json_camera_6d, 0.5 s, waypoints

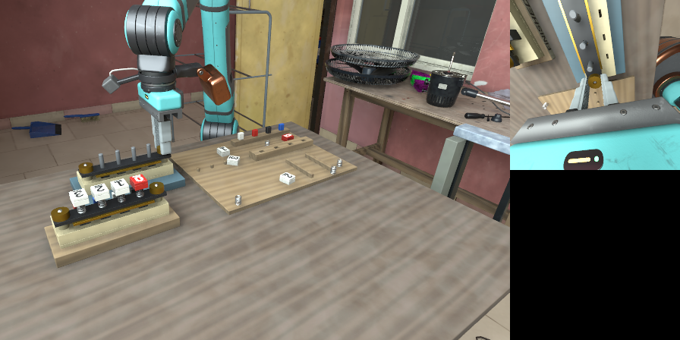R -191 -51 764, -5 88 47, -56 -41 72, 23. Camera 402, 5 -88 -47
{"arm": {"position": [-0.191, -0.051, 0.764], "rotation": [-0.827, 0.229, -0.513, -0.560, -0.414, 0.718], "gripper": 0.023}}

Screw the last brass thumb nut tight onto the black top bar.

{"arm": {"position": [-0.191, -0.051, 0.765], "rotation": [-0.844, -0.286, 0.455, 0.535, -0.377, 0.756], "gripper": 0.020}}
